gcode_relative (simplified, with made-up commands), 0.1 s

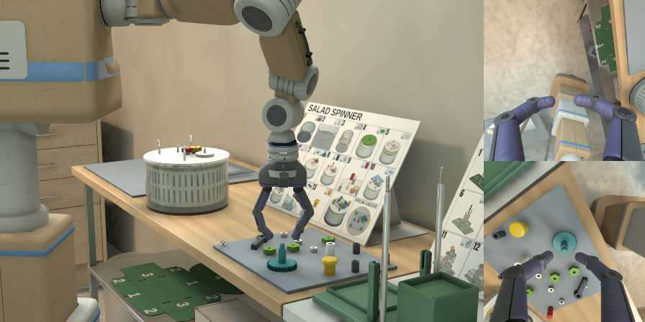R 0 -540 80, 0 0 -100, -2 100 0, 34, tips 0 -26 146, 0 25 147. L 480 176 252, -2 1 -100, 32 -95 -2, 26, tips 0 22 130, 0 -21 130. Base. Camera -1320 -585 500, 97 9 -21, 9 -100 -1

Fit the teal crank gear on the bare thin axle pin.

T1 G91 G1 X0.0 Y-0.1 Z-0.3 A0.0 B0.0 C0.0 S34.0
T2 G91 G1 X0.5 Y0.0 Z-0.4 A0.0 B0.0 C0.0 S27.0
